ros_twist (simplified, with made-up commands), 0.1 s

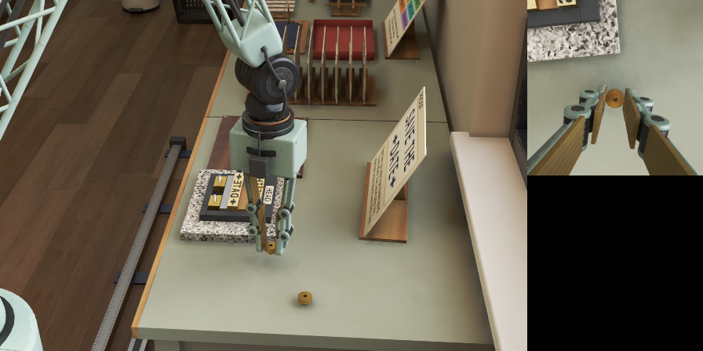R 381 -455 48, 0 0 -100, -16 -99 0, 25. Base. Camera -830 -664 923, 84 15 -51, 17 -99 -2

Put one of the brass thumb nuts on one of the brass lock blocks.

twist: {linear: {x: 0.076, y: 0.113, z: 0.052}, angular: {x: -0.01, y: -0.02, z: 1.19}}
gripper: {position: 0.017}
cmd_vel: {linear: {x: 0.000, y: 0.000}, angular: {z: 0.00}}
